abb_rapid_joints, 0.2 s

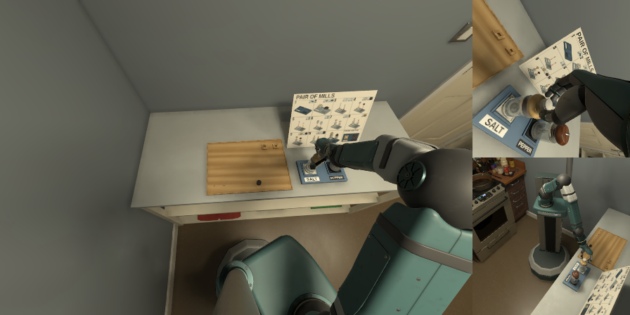R joints -43 40 109 -10 -29, 492 393 182, 28 -13 -95, 42 91 0, 30, tips 15 25 124, 24 69 125, 6 69 125. Torso joints 772. Base. Head 62 62. Camera -30 230 885, 22 42 -88, 88 -47 0
MoveAbsJ [-42.5,40.1,109.3,-10.2,-28.6], vmax, fine, tool0;
g_MoveTo 29.6;
Set_thumb [14.7,24.6,124.1];
Set_index [24.0,68.9,125.2];
Set_middle [6.0,69.3,125.4];
Set_torso [772.2];
Set_base [0.0,0.0,0.0];
Set_head [62.0,61.9];

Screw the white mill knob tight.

MoveAbsJ [-43.2,40.1,112.0,-16.4,-39.6], vmax, fine, tool0;
g_MoveTo 29.7;
Set_thumb [14.6,24.7,124.1];
Set_index [24.3,68.5,125.2];
Set_middle [6.0,70.2,125.3];
